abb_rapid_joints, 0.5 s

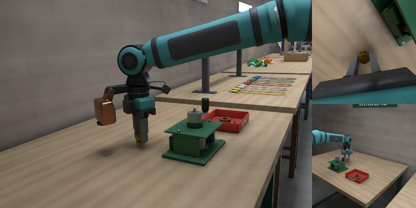R joints 12 20 82 0 77 -51, 839 -170 31, 0 0 -100, -62 78 0, 30. Camera 678 568 302, 15 -96 -23, -99 -14 -5
MoveAbsJ [12.3,20.2,82.2,0.0,77.4,-51.0], vmax, fine, tool0;
g_MoveTo 29.6;

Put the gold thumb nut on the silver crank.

MoveAbsJ [12.4,15.6,79.7,0.1,84.3,-77.8], vmax, fine, tool0;
g_MoveTo 0.4;
